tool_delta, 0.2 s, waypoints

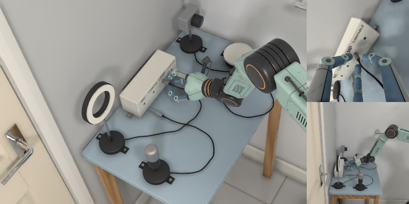R -94 1330 1082, -76 40 52, 32 92 -23, 27, tips 0 -24 146, 17 10 146, -18 10 146. Base. Camera 1380, -10 79 60, 99 12 0

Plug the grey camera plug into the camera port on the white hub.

R509493479497495499499t500503500i501500500m499500501 B500500500
